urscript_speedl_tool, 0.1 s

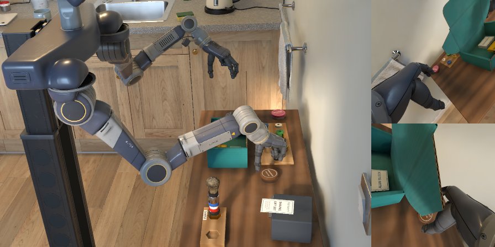R 206 938 1389, 0 100 0, 78 0 63, 80, tips 15 -1 124, 24 94 126, 6 94 125, -10 40 66, -22 39 59. L 89 828 1860, 12 99 -7, -89 14 44, 81, tips 15 1 125, 23 -94 126, 6 -95 125, -10 -40 66, -22 -39 59. Base. Camera 1000, -3 49 87, 100 7 0

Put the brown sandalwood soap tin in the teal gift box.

speedl(in_tool([-0.004, -0.004, 0.000, 0.00, 0.00, 0.00]), a=5) # right
rq_move(42) # right
set_thumb([0.000, 0.000, 0.000]) # right
set_index([0.000, 0.000, 0.000]) # right
set_middle([0.000, 0.000, 0.000]) # right
set_ring([0.000, 0.000, 0.000]) # right
set_little([0.000, 0.000, 0.000]) # right
speedl(in_tool([0.000, 0.000, 0.000, 0.00, 0.00, 0.00]), a=5) # left
rq_move(40) # left
set_thumb([0.000, 0.000, 0.000]) # left
set_index([0.000, 0.000, 0.000]) # left
set_middle([0.000, 0.000, 0.000]) # left
set_ring([0.000, 0.000, 0.000]) # left
set_little([0.000, 0.000, 0.000]) # left
set_base([0.000, 0.000, 0.00])
